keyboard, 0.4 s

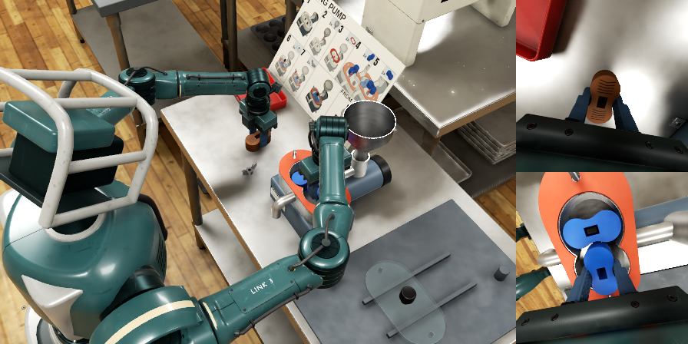R 154 1031 756, 0 100 1, 88 -1 48, 36. L 5 1149 1024, 1 100 0, 63 -1 -77, 36. Base. Camera 1172, 0 79 62, 100 0 0

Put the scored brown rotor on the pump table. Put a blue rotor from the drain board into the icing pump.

R> f9 x36 L> x36
